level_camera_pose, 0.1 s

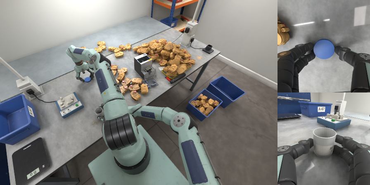R -281 799 405, -98 21 4, 4 0 100, 49, tips 0 -36 176, 15 36 178, -15 35 178. L -479 805 761, 0 100 1, -83 1 -56, 53, tips 0 40 177, 15 -35 178, -15 -35 178. Camera 827, 0 80 60, 100 0 0
R430700351402521504504500600049t500500500i500500500m500500500 L380701440500600501417501444053t500500500i500500500m500500500

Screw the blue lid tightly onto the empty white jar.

R430700351402521504504500600034t500525492i500478494m500479494 L381702440501600501417502445038t500494499i500503499m500502499
